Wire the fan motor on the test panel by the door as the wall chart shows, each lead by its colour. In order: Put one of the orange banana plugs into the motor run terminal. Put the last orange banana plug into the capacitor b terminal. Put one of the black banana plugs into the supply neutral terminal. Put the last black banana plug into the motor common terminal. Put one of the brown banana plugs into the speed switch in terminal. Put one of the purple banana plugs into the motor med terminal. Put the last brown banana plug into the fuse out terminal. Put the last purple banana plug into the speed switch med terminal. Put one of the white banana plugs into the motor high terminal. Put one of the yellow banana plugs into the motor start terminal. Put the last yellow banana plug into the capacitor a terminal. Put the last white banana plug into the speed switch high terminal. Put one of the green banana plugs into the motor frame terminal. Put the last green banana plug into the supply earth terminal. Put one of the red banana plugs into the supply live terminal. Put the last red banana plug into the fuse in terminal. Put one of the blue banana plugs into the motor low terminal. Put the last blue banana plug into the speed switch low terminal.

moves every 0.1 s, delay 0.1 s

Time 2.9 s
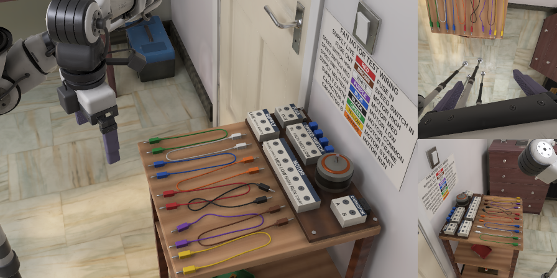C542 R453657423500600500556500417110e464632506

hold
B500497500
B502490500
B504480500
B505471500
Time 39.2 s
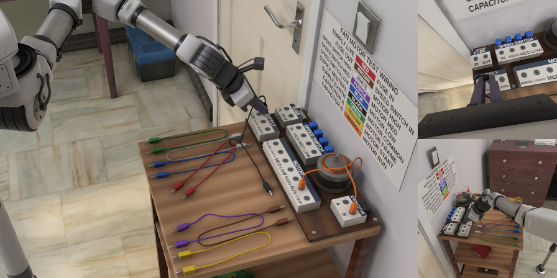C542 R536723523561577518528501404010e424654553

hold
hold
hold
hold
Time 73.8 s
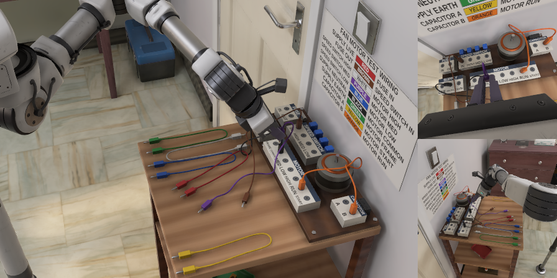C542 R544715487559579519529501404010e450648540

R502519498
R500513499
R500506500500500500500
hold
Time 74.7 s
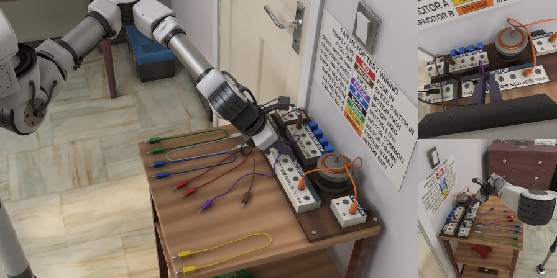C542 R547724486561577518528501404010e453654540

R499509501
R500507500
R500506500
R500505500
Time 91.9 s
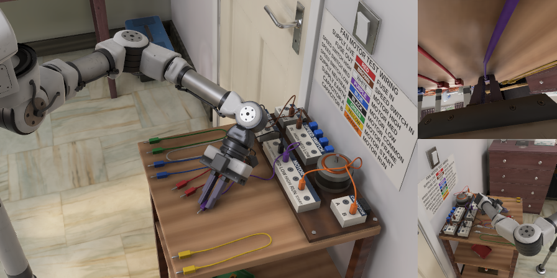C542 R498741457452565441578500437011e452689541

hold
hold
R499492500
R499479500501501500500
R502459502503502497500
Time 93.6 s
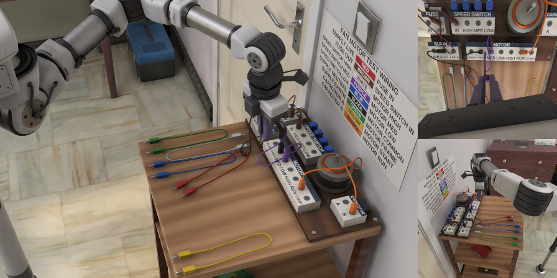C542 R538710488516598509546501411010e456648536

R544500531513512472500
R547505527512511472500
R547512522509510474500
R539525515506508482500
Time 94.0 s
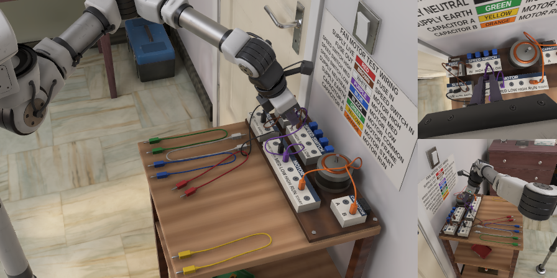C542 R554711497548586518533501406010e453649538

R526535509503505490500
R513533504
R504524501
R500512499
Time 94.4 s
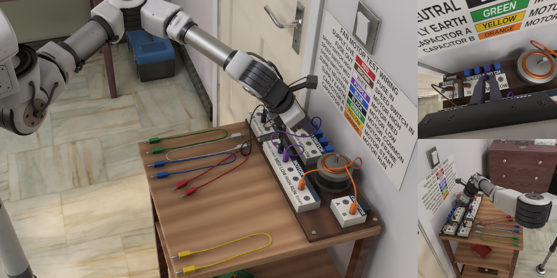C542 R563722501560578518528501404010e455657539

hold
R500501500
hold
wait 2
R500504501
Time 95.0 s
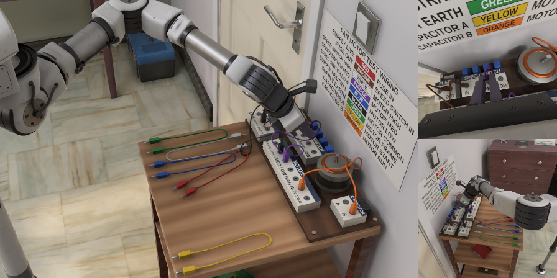C542 R563724500560578518527501404010e455659539

R500508502
R500509501
R500508501
R500506500
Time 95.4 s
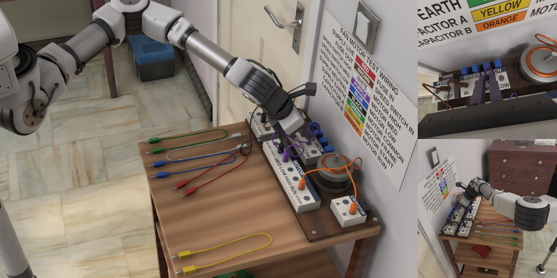C542 R563726501560578517527501404010e455660539

R500505500
R500506500
R501507500
R501505501
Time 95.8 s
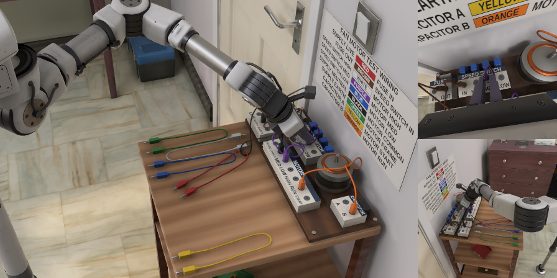C542 R563729501560578517527500404010e455662539

hold
R500501501
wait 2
R500505500
R500509500
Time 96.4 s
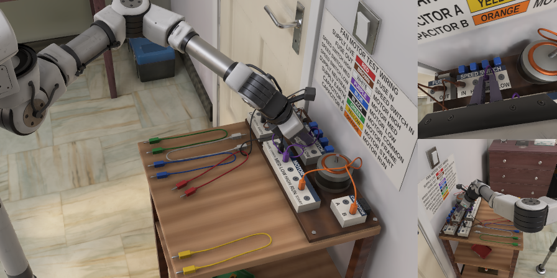C542 R563730501560578517527500404010e455662539

R500512500
R500512501500499501500
R500511501
hold
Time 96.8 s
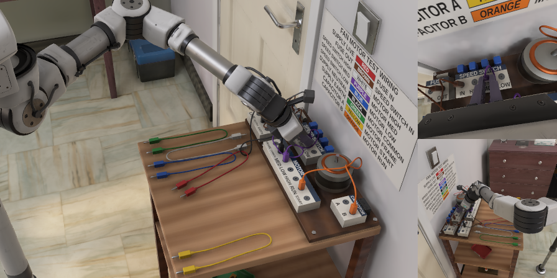C542 R563731501560578518528500404010e456664539

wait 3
R500506500
R500502500500500501510
R500501500500500501507
hold
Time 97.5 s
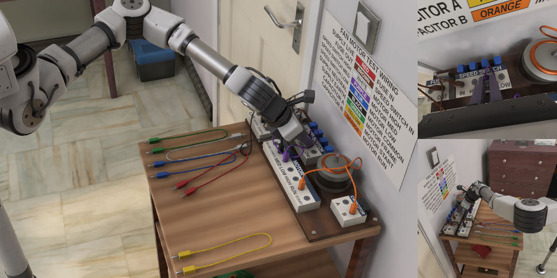C542 R563731501560578518528500404010e456663539

hold
hold
hold
hold
hold
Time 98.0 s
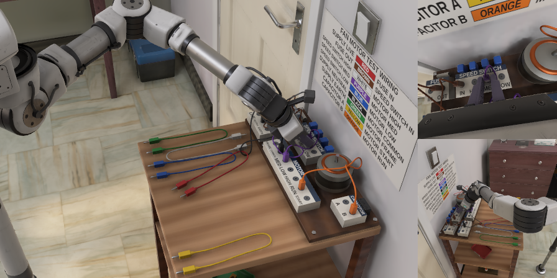C542 R563731501560578518528501404017e456663539

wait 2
R495494498
R488486496
R477474494499497502500
R468467492498491504500
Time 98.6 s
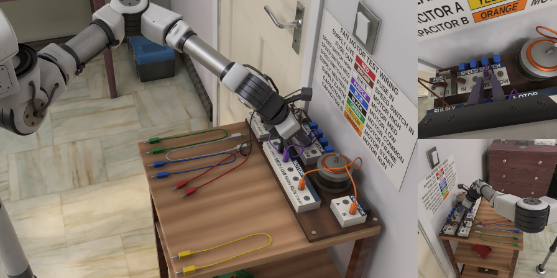C542 R559726500559579518529500404017e453659541

R468469491496479509500
R472478492493469513507
R478486494489463516500
R480490496487461515500e520499485
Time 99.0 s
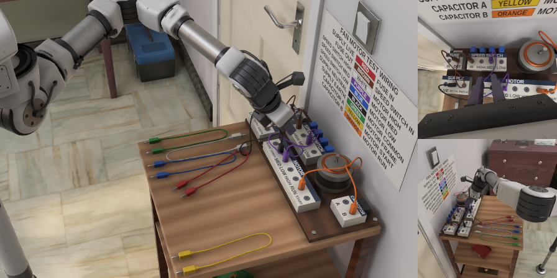C542 R548717497542586528556500417017e454652538

R480492497485461513500
R480494497484462511500
R481496499483462509500
R481497500482462507500
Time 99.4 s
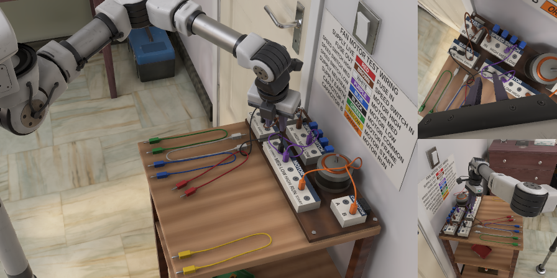C542 R540714496511597523590499457024e460652534

R481499502482462504500
R481499503481462501500
R481501503481462498500
R481501504481462497500
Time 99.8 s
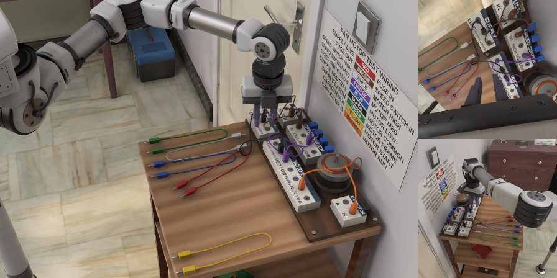C542 R533713497500600500600500509024e455657539

R481502504482462494500
R481502505483462492500
R481502505485462489500
R481503505486462488500
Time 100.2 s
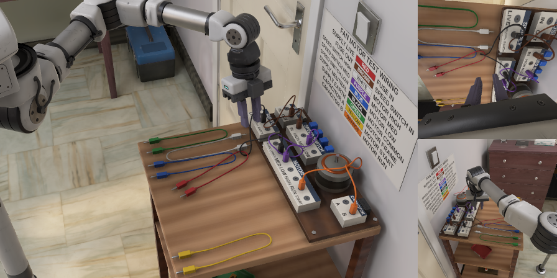C542 R524714499518596478577500563024e433665552

R481505505488462486500
R480507506490462484500e442518511
R481509506492462483500e447519507
R481511506494462483500
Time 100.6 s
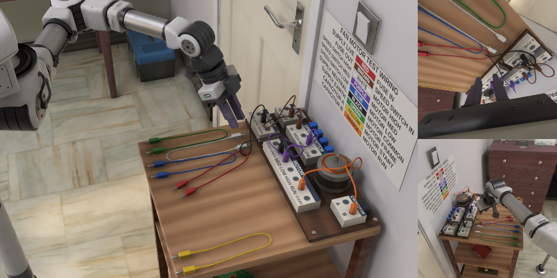C542 R518716501545587481541499591024e416669556

R483514505496462482500
R485518504499462482500e483546497
R488523504501466483500
R492527504502472486500
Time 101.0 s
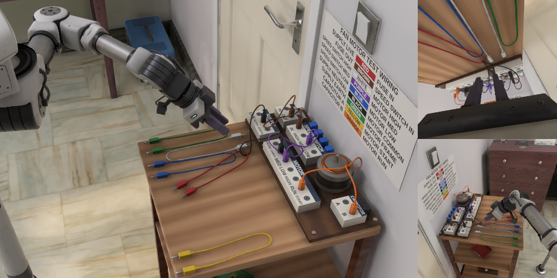C542 R511722502569573506491500600024e402681557

R495525503502483492500
R498518501501493497500
R500509501
hold
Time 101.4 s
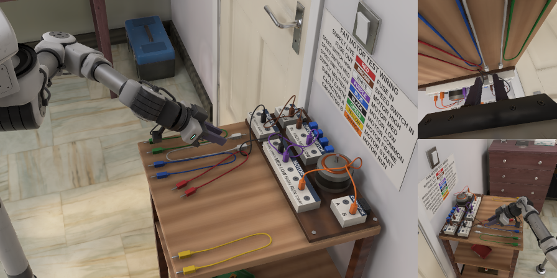C542 R509731503573565522471500596024e402697554

R500501500
hold
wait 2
R505501501
R511503503
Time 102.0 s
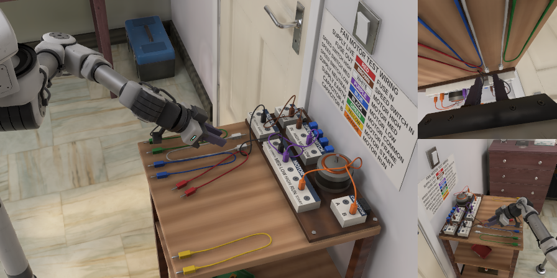C542 R509731503573565522471500596024e402698554

R520506505e514501500
R526508508e519500499
R528511507e520503498
R524514507e515506497
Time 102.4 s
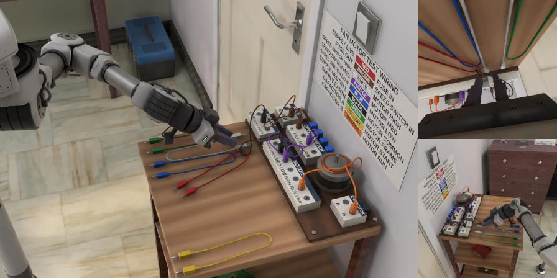C542 R517734505572565522471500596024e407698554

R515514504e509507497
R507512502e503506498
R502509500
R500506500
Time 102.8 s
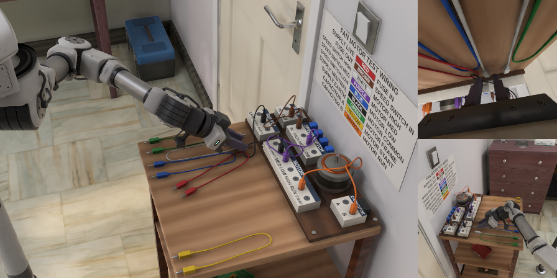C542 R523740507572565522471500596024e412701552

R500503500
hold
hold
R500501500500500500476
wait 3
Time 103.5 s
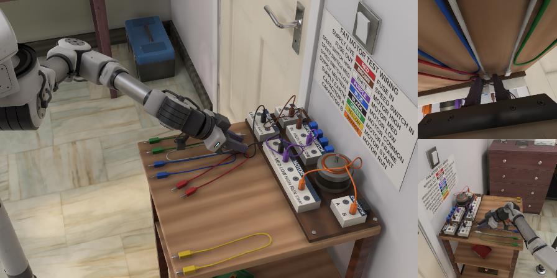C542 R523740507573565522471500596024e411701552

hold
hold
hold
hold
R493494499
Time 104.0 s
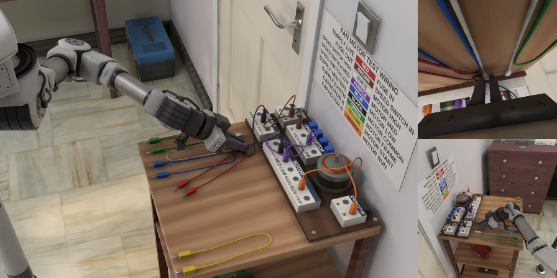C542 R523740506573565522471500596010e411701552

R486487497500502501500
R479477492499510504500
R476471489498519509500
R480473488498528514500
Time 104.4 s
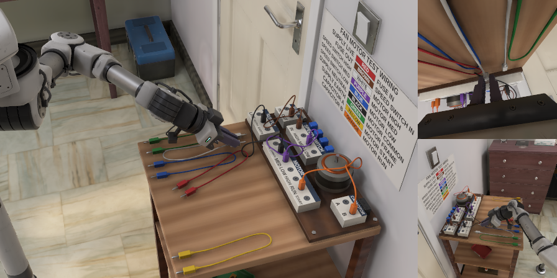C542 R517734505572568515479500598010e408697554

R487479488499534517500
R496483487501537518500
R501485486503537518500
R505487483505537517500e538466496
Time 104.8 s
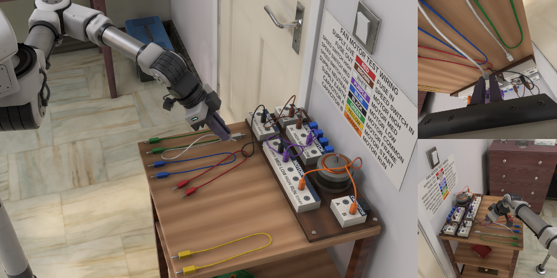C542 R512726500555583487524499597010e404672558

R508490482507537517500
R510492481509537516500
R512493481512537514500
R514493480513537512500
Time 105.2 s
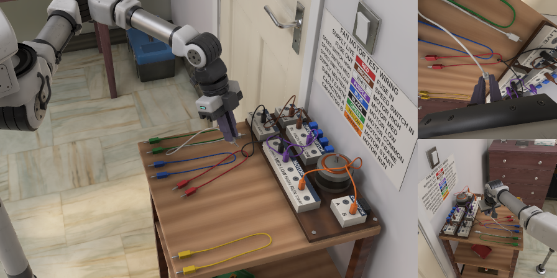C542 R515722493525594476568500573010e421661555

R516493480515536510500
R517494480516536508500
R518494480517536506500
R519495481518536504500
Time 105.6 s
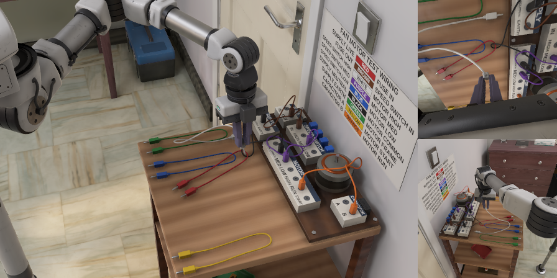C542 R521720485503599490595500531010e444655545

R520495482518536502500
R520495482518536500500
R520495482518536498500
R520496483518536495500
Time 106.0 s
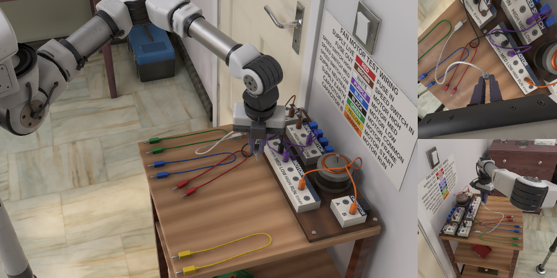C542 R529718478502599514598501482010e461649532

R520496484517536492500
R519497486516536490500
R518497487515536489500e502494495
R518498489513536488500e498508506
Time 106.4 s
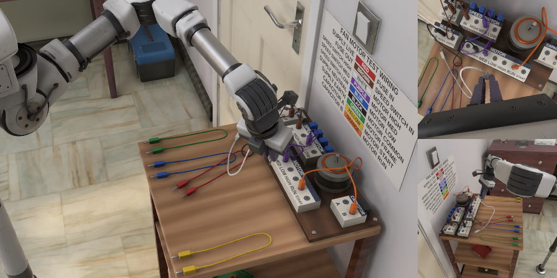C542 R537716472524592530577500436010e467644523

R520499491511536486500e493512513
R524503498509534485500
R527508503507530486500
R521514505503519492500
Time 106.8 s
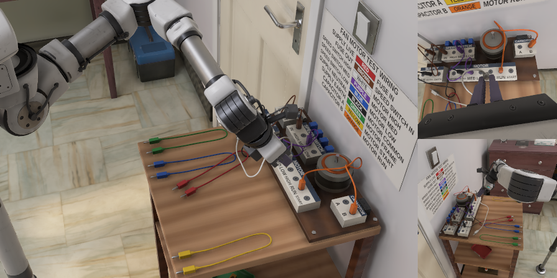C542 R546717469555580524539501408010e465646526

R513519504501508497500
R505517502500501499500
R502512500
R500505500
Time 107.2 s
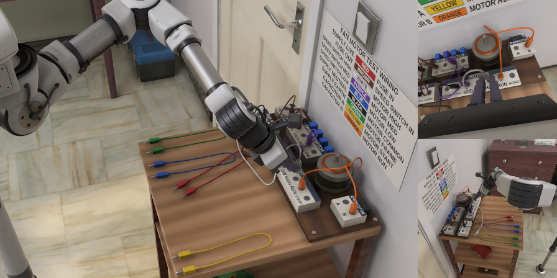C542 R550723470561577518528501404010e464651529

R500502500
hold
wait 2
R500504500
R500507501
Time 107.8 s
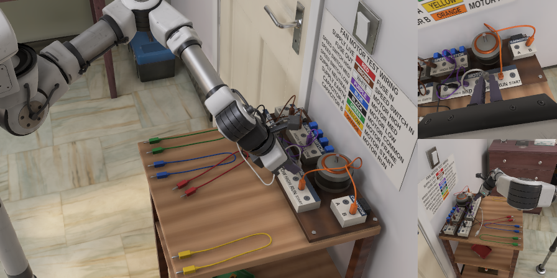C542 R550724470561577518528501404010e464652529

R500508501
R499507500
R499506500
R500506500
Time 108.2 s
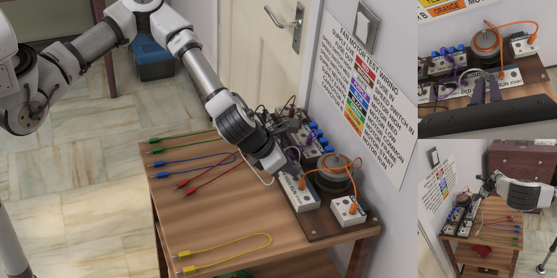C542 R550727470561577518528501404010e465653529

R501506501
R500507500
R500505500
hold
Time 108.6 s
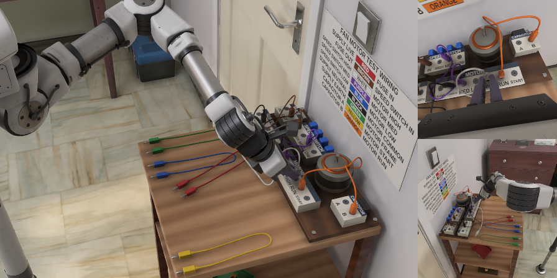C542 R550729470561577518528501404010e465654529

hold
hold
R500505500
R500509500
R500511500
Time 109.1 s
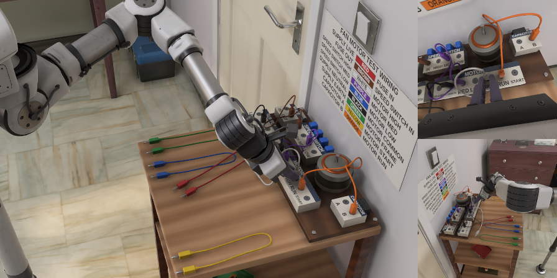C542 R550730470561577518528501404010e466655529

R500511500500500501500
R500511501499500502500
R500511501499500503500
hold
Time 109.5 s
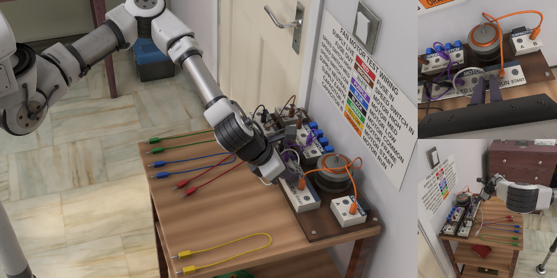C542 R550731470562576518528500404010e466656529

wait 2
R500506501
R500502500500500502510
R500502500500500501507
hold
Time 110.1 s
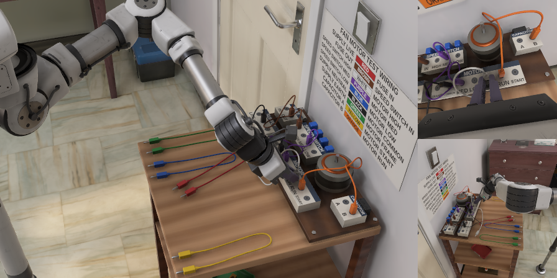C542 R550731470562576519528501404010e466656529

hold
hold
R500500500
hold
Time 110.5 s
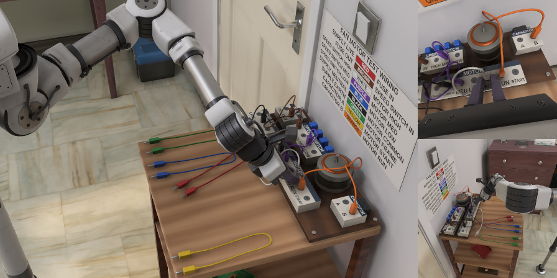C542 R550732470562577518528501404017e466656529

hold
hold
R495494499
R488486496
R476476489499500502500
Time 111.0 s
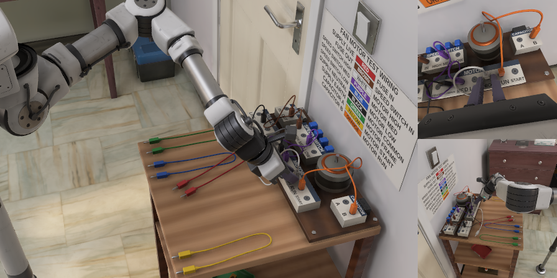C542 R549730470561577518528501404017e466655529

R466470483498500505500
R461471476496500515500e495479497
R459478471493501526507e501486494
R461486466490502534500e510497489
